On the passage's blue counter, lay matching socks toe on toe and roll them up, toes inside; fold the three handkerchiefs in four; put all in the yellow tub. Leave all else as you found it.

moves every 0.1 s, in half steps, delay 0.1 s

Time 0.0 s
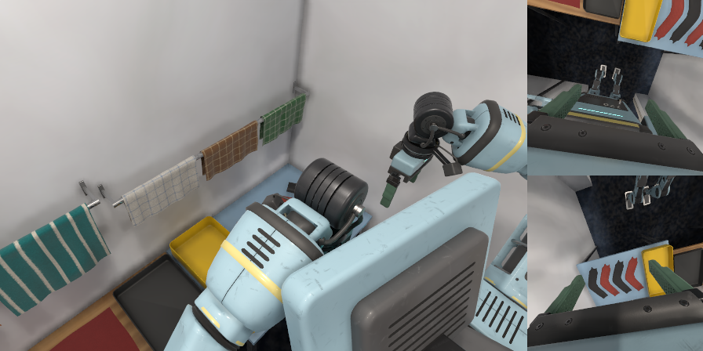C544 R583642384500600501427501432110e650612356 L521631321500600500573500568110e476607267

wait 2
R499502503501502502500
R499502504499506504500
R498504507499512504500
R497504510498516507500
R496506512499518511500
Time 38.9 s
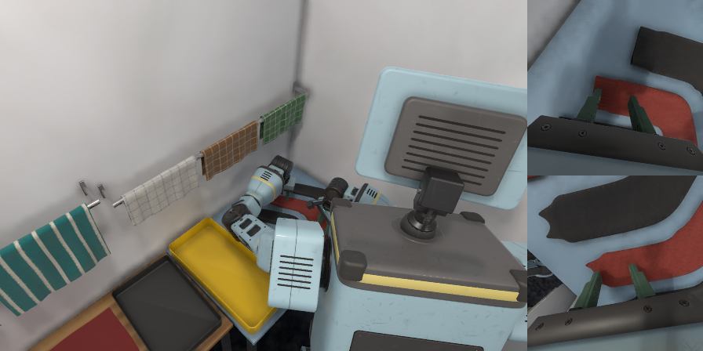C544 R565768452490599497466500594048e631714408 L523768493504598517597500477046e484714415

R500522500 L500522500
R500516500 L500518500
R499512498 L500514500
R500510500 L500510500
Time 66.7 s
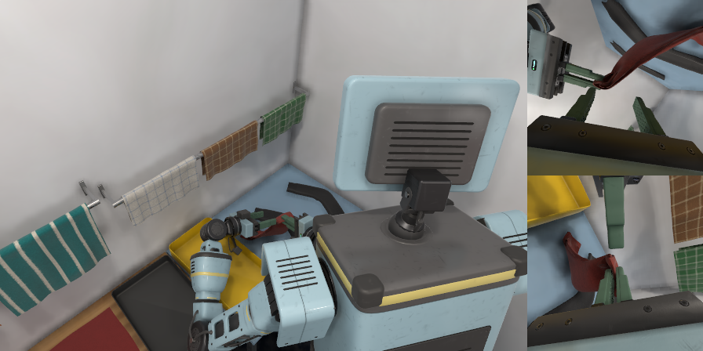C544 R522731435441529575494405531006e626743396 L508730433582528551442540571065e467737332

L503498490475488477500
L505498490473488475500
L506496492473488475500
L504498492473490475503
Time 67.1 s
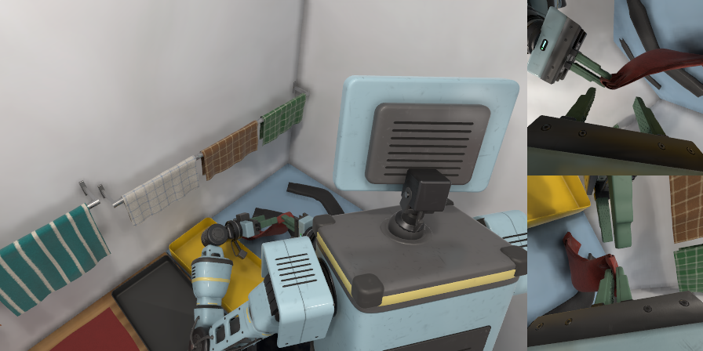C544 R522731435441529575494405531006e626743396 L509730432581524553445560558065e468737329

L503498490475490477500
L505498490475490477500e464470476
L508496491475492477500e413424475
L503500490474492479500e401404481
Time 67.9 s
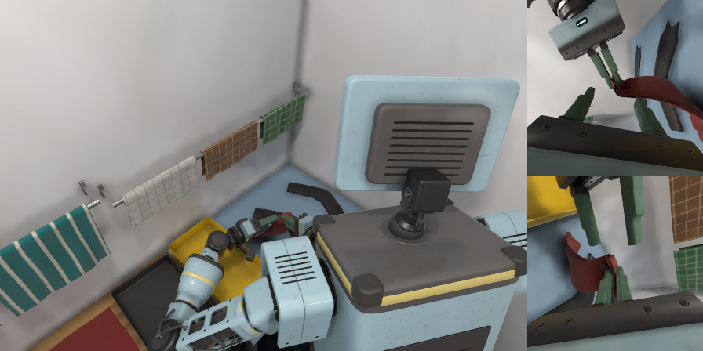C544 R522731435441529575494405531006e626743396 L511729428581517556468593519068e448717322

L503498490471492476500e472452503
L503498490471492476500e478460503
L503500490479496482500e484472503
hold
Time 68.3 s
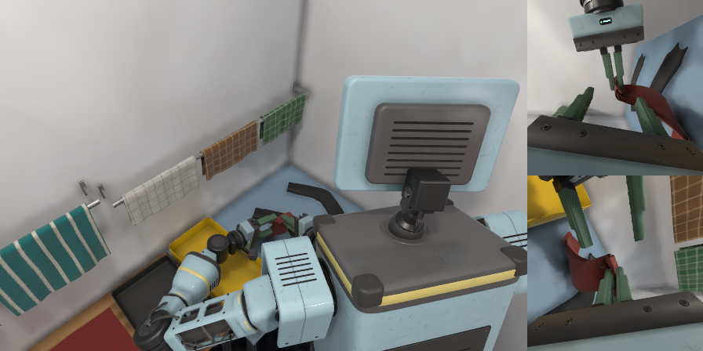C544 R522731435441529575494405531006e626743396 L511729426580514558485599497071e442706323

L500500500499500498500
hold
L500500500500500500500
hold
L502500499500500500508
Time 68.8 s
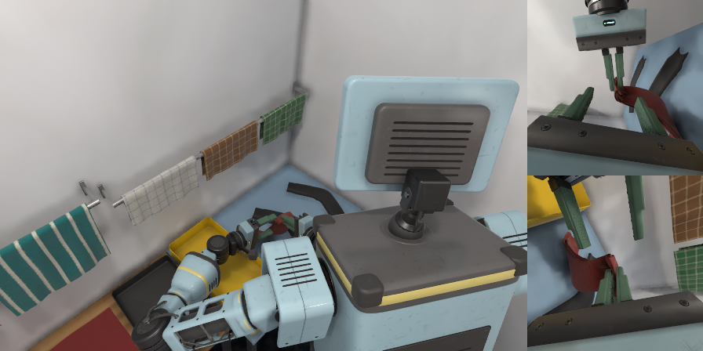C544 R522731435441529575494405531006e626743396 L511729425580514558487599495071e441705323

L506504498
L509508497500500500514
L512510498
L515510499500500500509
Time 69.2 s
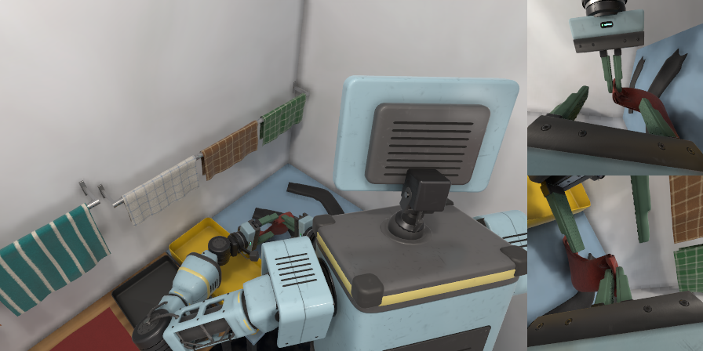C544 R522731435441529575494405531006e626743396 L513730425580514558486599495087e441705323

L516508503
L515506506
L517506507
L520506510
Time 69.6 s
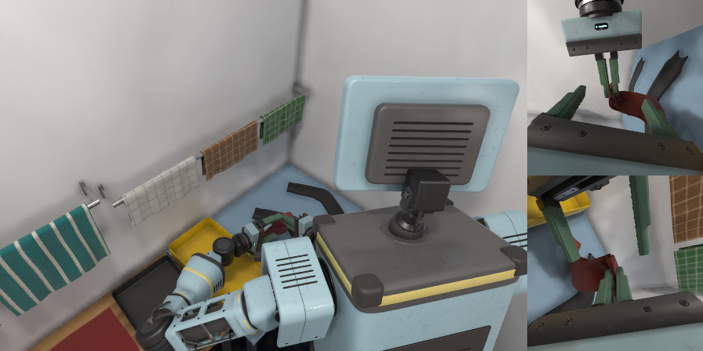C544 R522731435441529575494405531006e626743396 L516731426580514558487599495096e442707324

L526506514
L528506520
L529506522
L526504521
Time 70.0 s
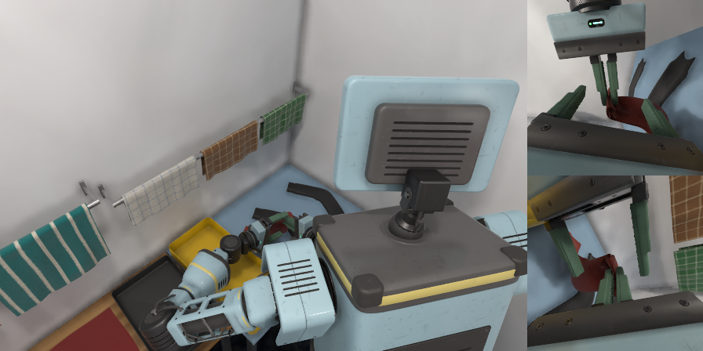C544 R522731435441529575494405531006e626743396 L521733428580514558487599495096e443709330

L522502516
L517502513500500500496
L508502512
L501500510500500500496
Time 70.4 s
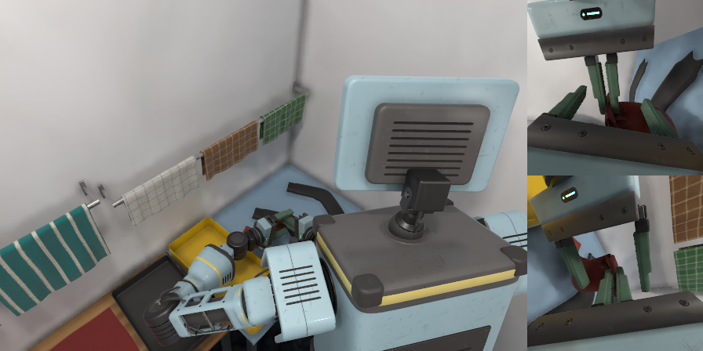C544 R522731435441529575494405531006e626743396 L526733433580514558487599495092e443710336

L496498512500500500496
L494498515500500500496
L491498518500500500496
L486498520500500500496
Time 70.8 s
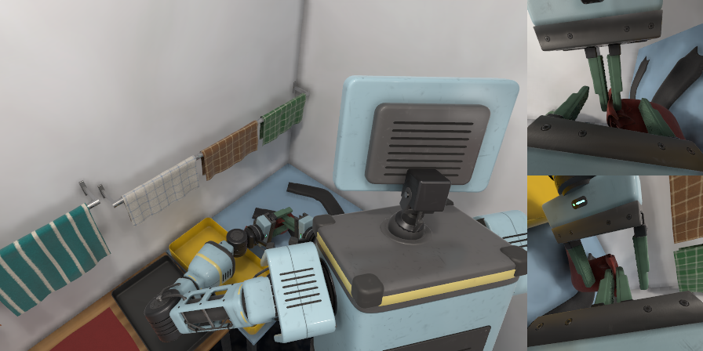C544 R522731435441529575494405531006e626743396 L525733435580514558487599495084e443710338

L482498521498500501496
L482496521500500500496
L488498515500500500496
L497500505500500500496
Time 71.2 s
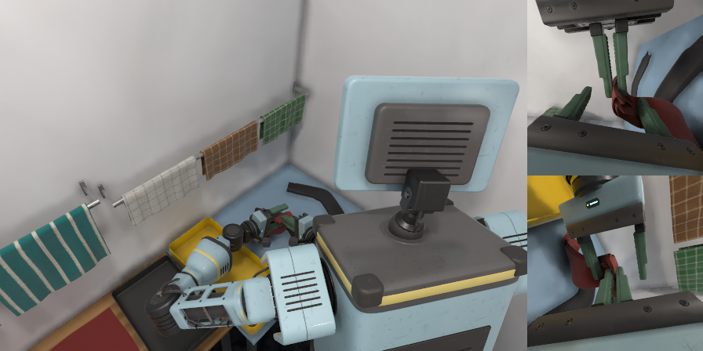C544 R522731435441529575494405531006e626743396 L522733439580514558487599495078e443709341

L500500500500500500496
L499500498500500500496
L499500498500500500496
L500500500500500500496
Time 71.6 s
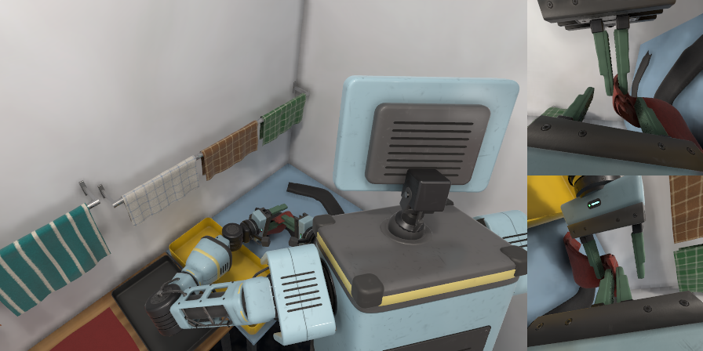C544 R522731435441529575494405531006e626743396 L521732440580514558487599495068e443709341

L500500500500500500496
L500500500500500500496
L500500500500500500496
L500500500500500500496
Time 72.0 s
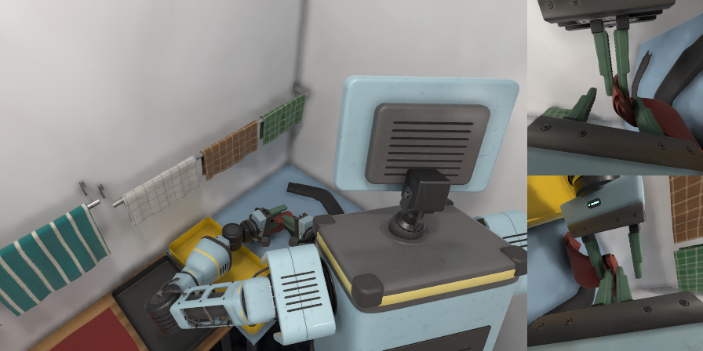C544 R522731435441529575494405531006e626743396 L521732440580514558487599495060e443709341

L500500500500500500495
hold
hold
hold
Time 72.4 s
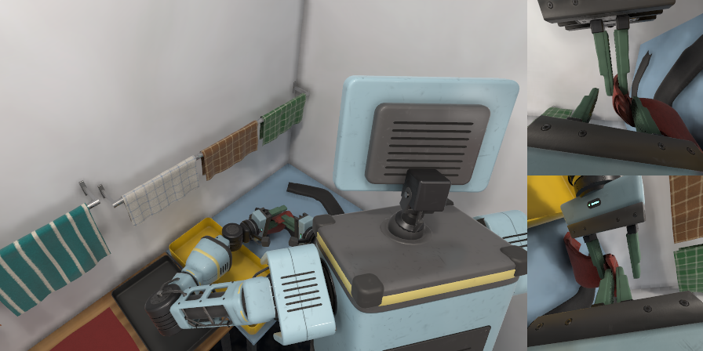C544 R522731435441529575494405531006e626743396 L521732440580514558487599495055e443709341

L503502501500500500496
L506502500
L506500500500500500496
L504500501
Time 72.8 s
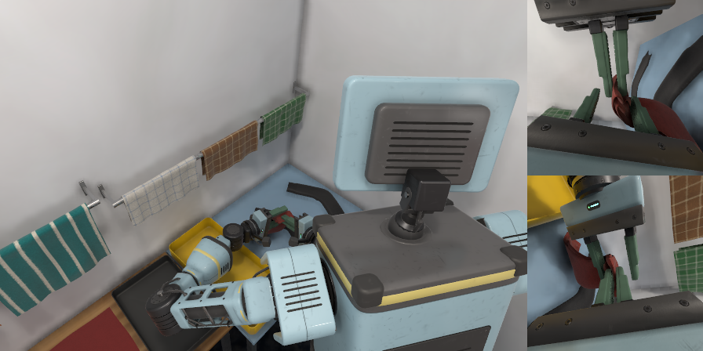C544 R522731435441529575494405531006e626743396 L522733440580514558487599495048e443709341

L503500501500500500496
L500500500
L500500500500500500496
hold
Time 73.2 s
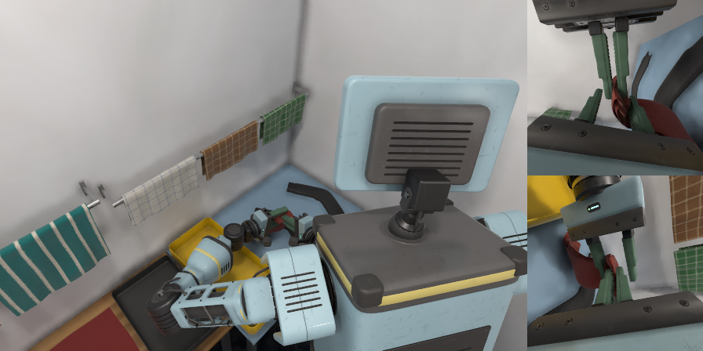C544 R522731435441529575494405531006e626743396 L522733440580514558487599495040e443709342

L500500500500500500496
hold
L498498501500500500496
hold
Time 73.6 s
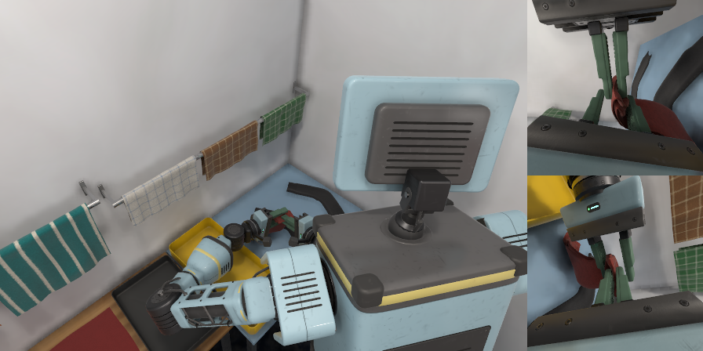C544 R522731435441529575494405531006e626743396 L522733440580514558487599495032e443709342

L500500500
L500502500500500500496
hold
L500500500500500500496
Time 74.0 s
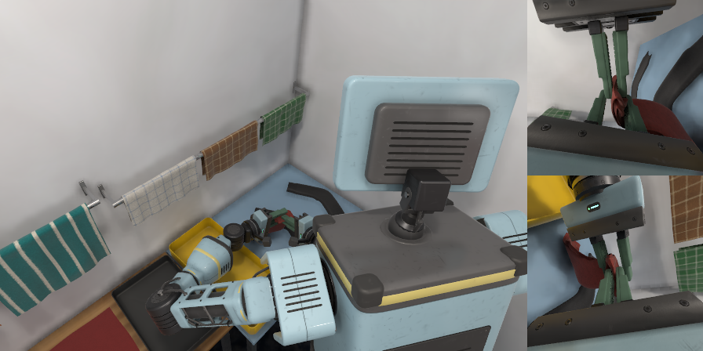C544 R522731435441529575494405531006e626743396 L522733440580514558487599495028e443709342

hold
L502498499500500500496
hold
L500500500500500500496
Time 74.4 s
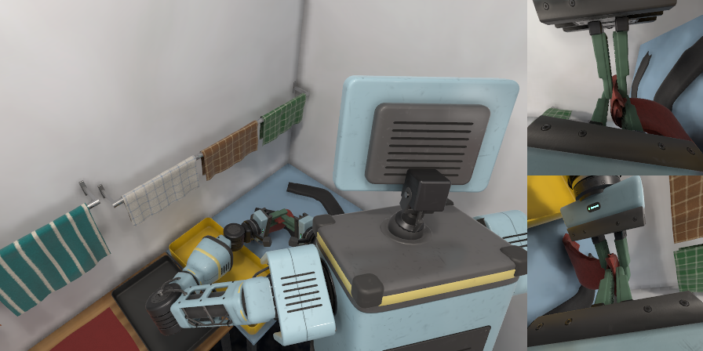C544 R522731435441529575494405531006e626743396 L522733440580514558487599495020e443709342

hold
L500500500500500500496
hold
L500500500500500500497
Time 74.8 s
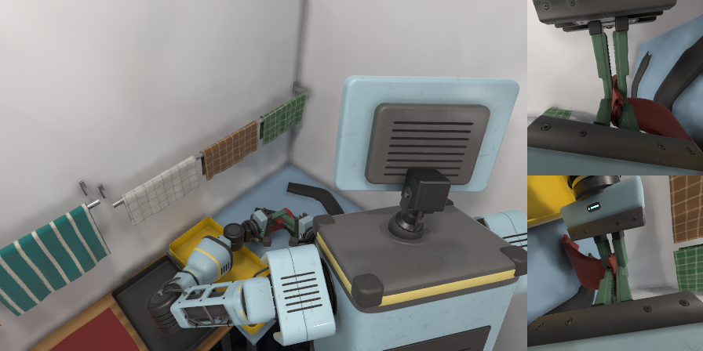C544 R522731435441529575494405531006e626743396 L522733440580514558487599495012e443709342

hold
L500500500500500500497
hold
hold
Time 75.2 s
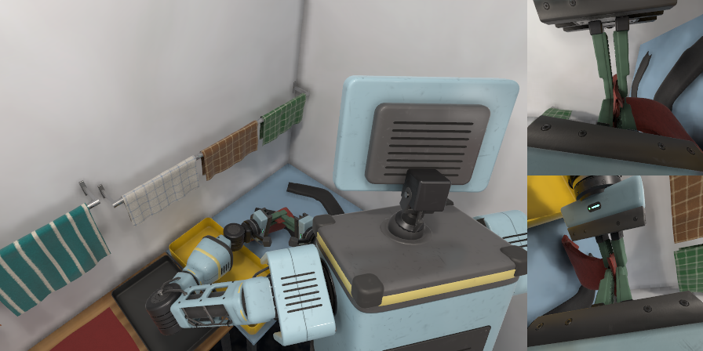C544 R522731435441529575493405531006e626743396 L522733440580514558487599495007e443709342

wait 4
R500500500500500500510
R500500500500500500506
hold
hold
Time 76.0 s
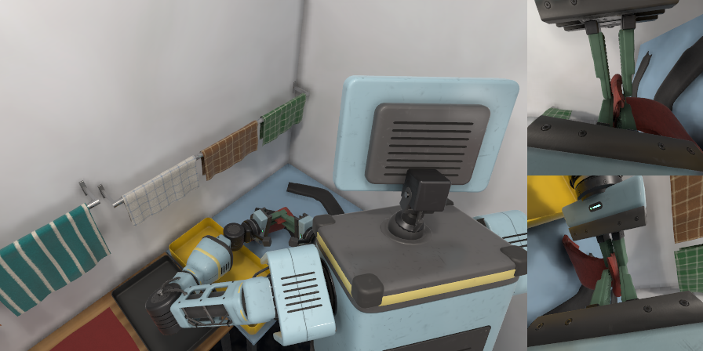C544 R522731435441529575493405531012e626743396 L522733440580514558487599495007e443709342

R501500502501500502512
hold
hold
hold
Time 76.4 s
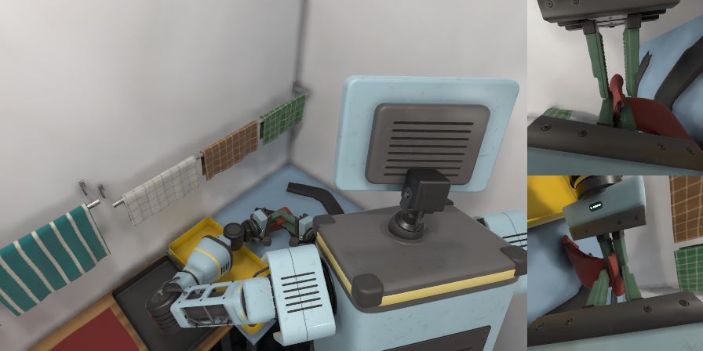C544 R522731435441528575494405531024e626743396 L522733440580514558487599495007e443709342

R501496497
R506494492
R511494483
R518492477
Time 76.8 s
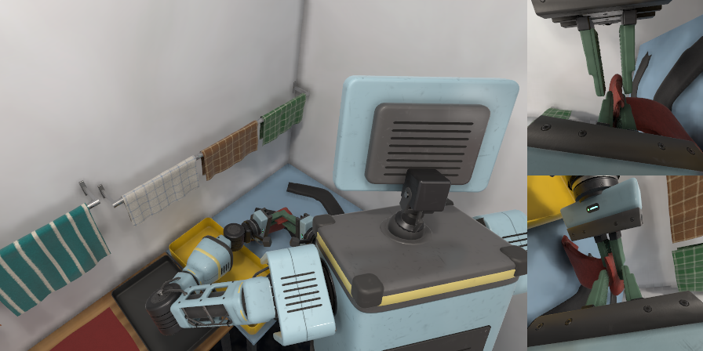C544 R523730434441528575494405531024e626743396 L522733440580514558487599495007e443709342

R521490474 L500498500506500504500
R521492474e512504492 L501498502517500513500
R520496478e513502496 L501500504524500521500
R521498487 L501498504527500523500
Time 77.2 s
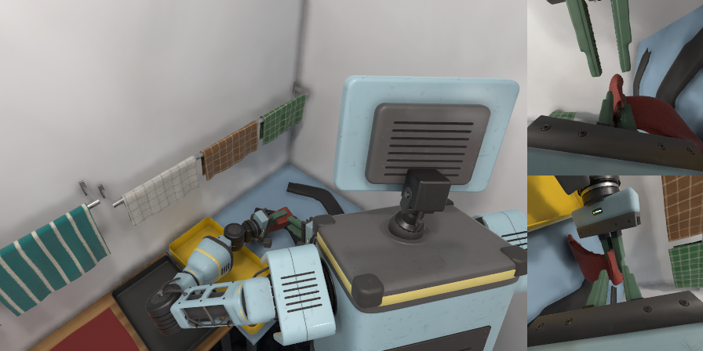C544 R526728429441528575494405531024e629745393 L522733440580514559482598500007e443709342

R521500493 L504498505527502523500
R525498498 L504496507527502523500
R528500503 L506494506527500523500
R532500506 L507494508529500522500
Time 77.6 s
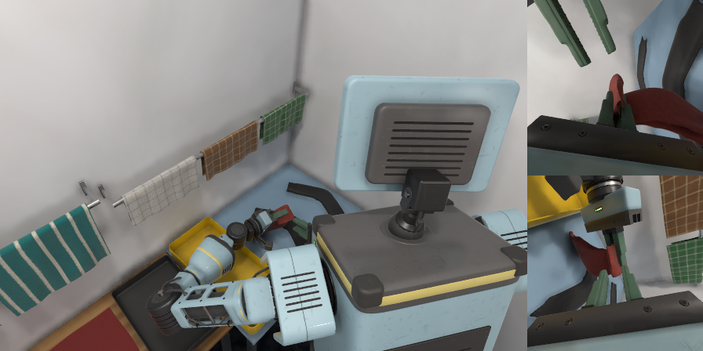C544 R532728427441528575494405531024e633745392 L523732442578516561464591522007e443709342

R533500510e533498510 L508492510529500522500
R535500516e536494513 L508492512527500523500
R528500514 L510490511527502523500
R513500506 L510490511527502523500
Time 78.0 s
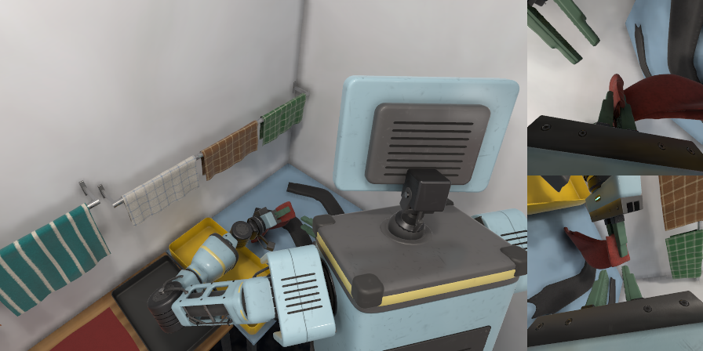C544 R539728429441528575494405531024e640745394 L525730444575516564450577539007e444710343

R503502501 L510490511527500523500
L511488513527500523500
L511488515527500523500
L513488514527502523500
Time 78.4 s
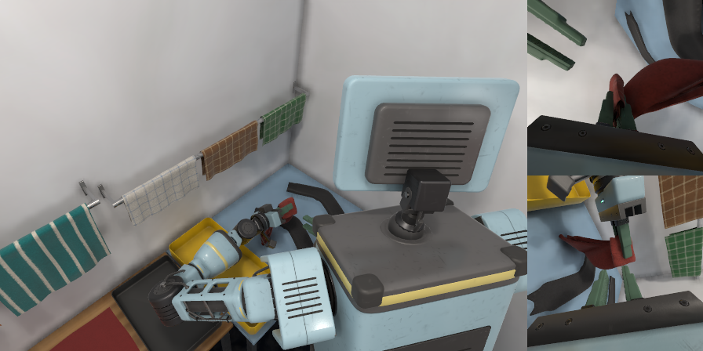C544 R540728430441528575494405531024e642745394 L527728446573516567439558553007e444708347

L513488514527502523500
L514486516527500523500
L511488513520500516500
L503494508511500507500
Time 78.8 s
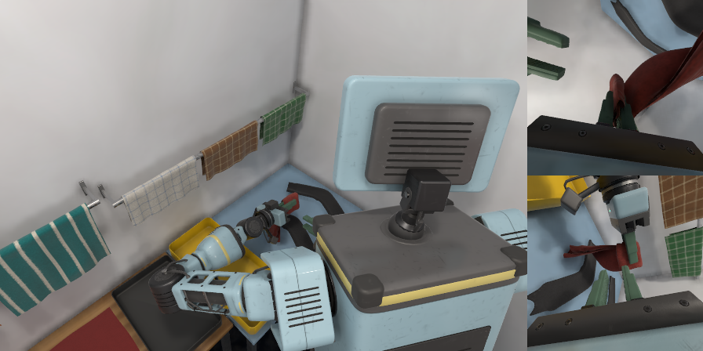C544 R540728430441528575494405531024e642745394 L530725450571514569431536563007e443704353

L500502500
hold
hold
hold
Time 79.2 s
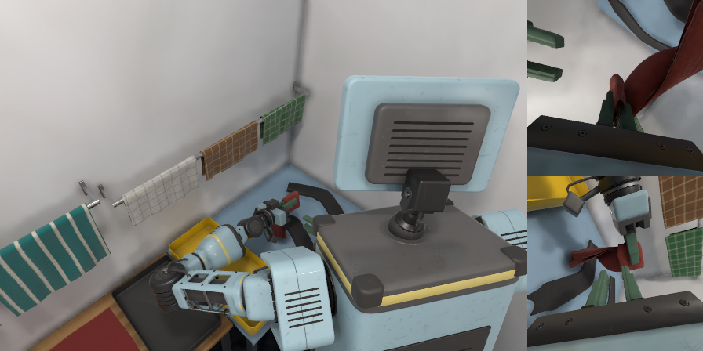C544 R540728430441528575494405531024e642745394 L530725450571513570431534564007e443704354

hold
hold
hold
hold
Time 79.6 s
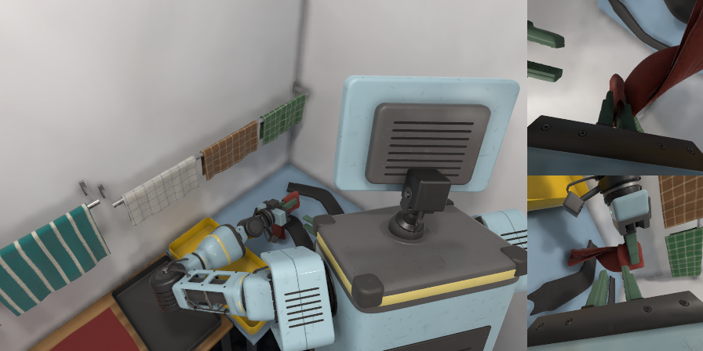C544 R540728430441528575494405531024e642745394 L530725450571513570431534564007e443704354

hold
hold
hold
hold
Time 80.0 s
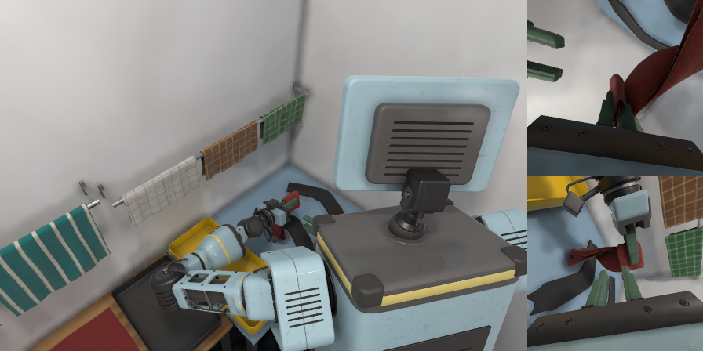C544 R540728430441528575494405531024e642745394 L530725450571513570431534564007e443704354

hold
L500500500501500502500
hold
hold
hold
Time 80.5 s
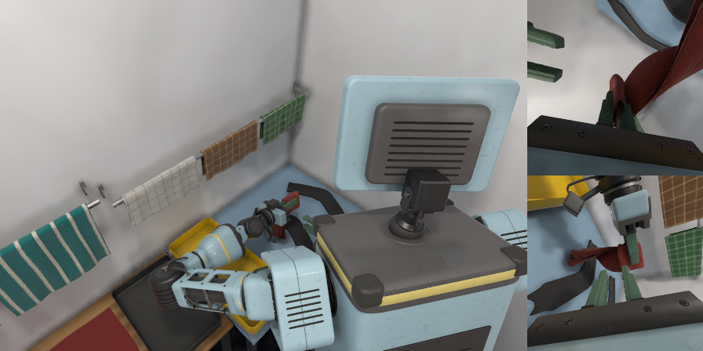C544 R540728430441528575494405531024e642745394 L531725450571514570431533564007e443703354

hold
hold
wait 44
L500500500520504521500
L500500500541508539500
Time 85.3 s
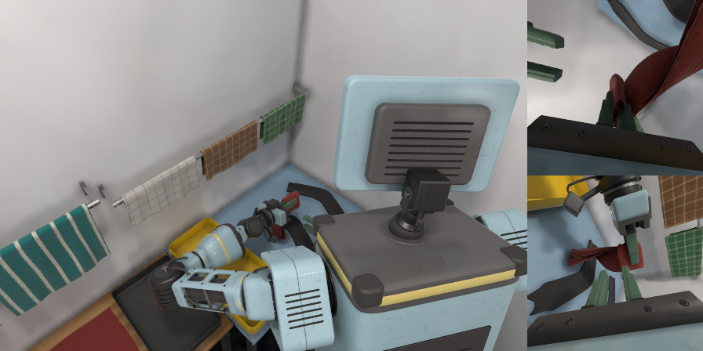C544 R540728430441528575494405531024e642745394 L531725450570514570430531564007e443703354

L501500502550510548500
L500502500550510548500
L500498500550510548500e506516492
L500500500550510548500e510528486
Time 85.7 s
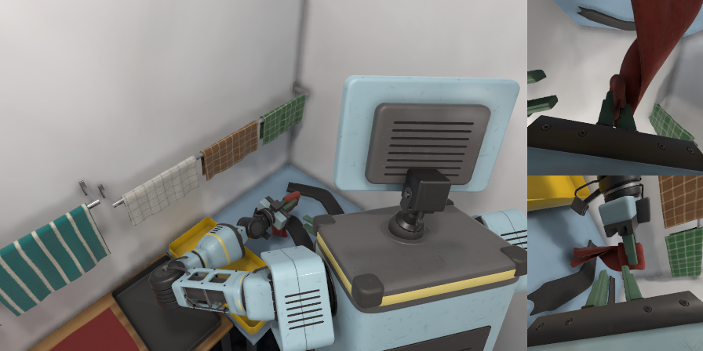C544 R540728430441528575494405531024e642745394 L531725450571514570432488572007e443703355

L500500500550510548500e514534485
L500500500550510548500e511528488
L500500500550510548500
L500500500550510548497
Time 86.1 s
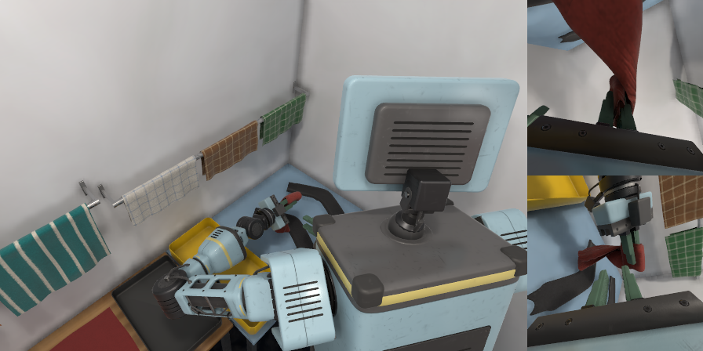C544 R540728430441528575494405531024e642745394 L531725450571514569454435560007e445709352

L500500500550510548500e500498500
L500500500550510548500
L500500500550510548500e505510496
L500498500552510548500e506516494
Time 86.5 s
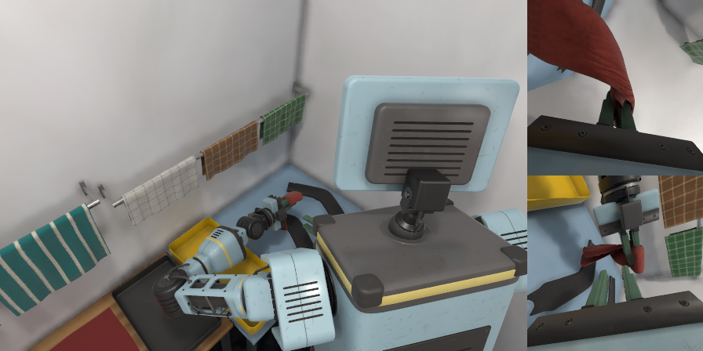C544 R540728430441528575494405531024e642745394 L531725450570514569486407533006e445709352

L500500500550510548500
L500500500550510548500
L500500500550510548500e500496500
L500500500550510548500
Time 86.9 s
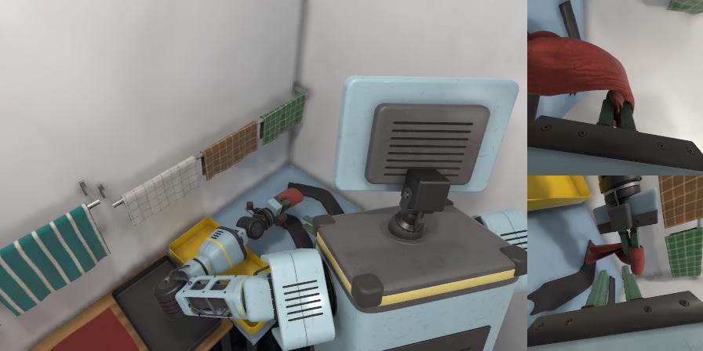C544 R540728430441528575494405531024e642745394 L531725450571514569523403497006e445710351

L500500500551510550500
L500500500553510550500e499498503
L500500500552510548500
L500502500547510545500
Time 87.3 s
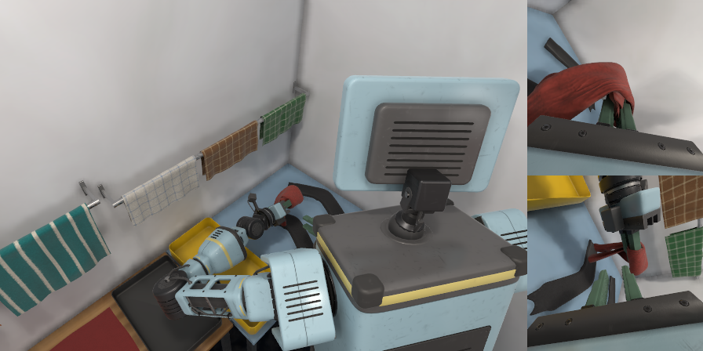C544 R540728430441528575494405531024e642745394 L531725450570514570550421465006e445709351

L500500500529506530500
L500500500
L500500500503500501500
hold
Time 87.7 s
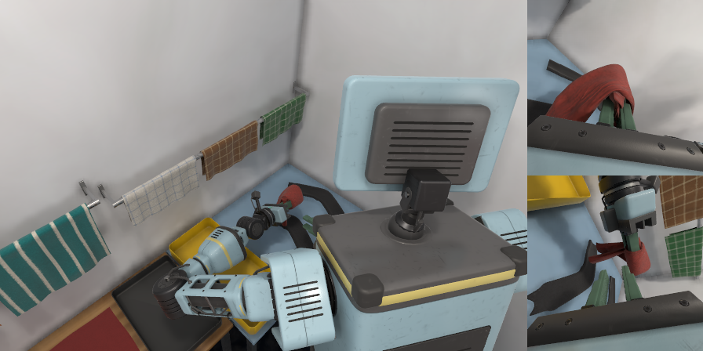C544 R540728430441528575494405531024e642745394 L531725450571514569563443447006e445709352

hold
hold
hold
hold
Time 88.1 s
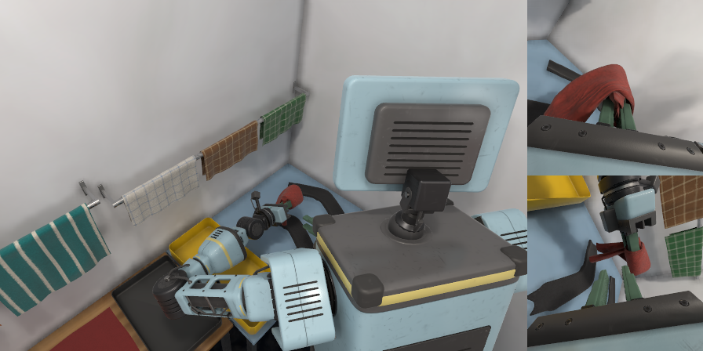C544 R540728430441528575494405531024e642745394 L531725450570514570563443447006e445709352

hold
hold
hold
hold
hold
